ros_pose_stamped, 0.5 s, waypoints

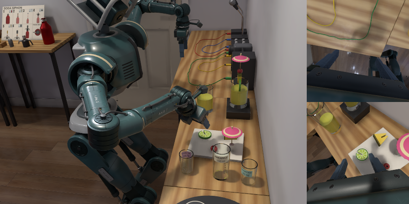R 416 -138 90, 22 54 -81, 88 -47 -7, 65. L 281 390 182, 0 0 -100, 0 -100 0, 110. Base. Camera 531 -1125 742, -24 84 -49, 97 23 -8
right_pose: {position: {x: 0.4162, y: -0.1383, z: 0.0901}, orientation: {x: -0.820, y: -0.482, z: -0.246, w: 0.185}}
right_gripper: {position: 0.0653}
left_pose: {position: {x: 0.2811, y: 0.3898, z: 0.1821}, orientation: {x: -1.000, y: 0.000, z: 0.000, w: 0.000}}
left_gripper: {position: 0.1100}
base: {forward: 0.0000, left: 0.0000, turn_left: 0.000}

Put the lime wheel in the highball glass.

right_pose: {position: {x: 0.4362, y: -0.1167, z: 0.0743}, orientation: {x: -0.783, y: -0.506, z: -0.305, w: 0.196}}
left_pose: {position: {x: 0.2812, y: 0.3899, z: 0.1820}, orientation: {x: -1.000, y: 0.000, z: 0.000, w: 0.000}}
base: {forward: -0.0002, left: -0.0002, turn_left: 0.000}
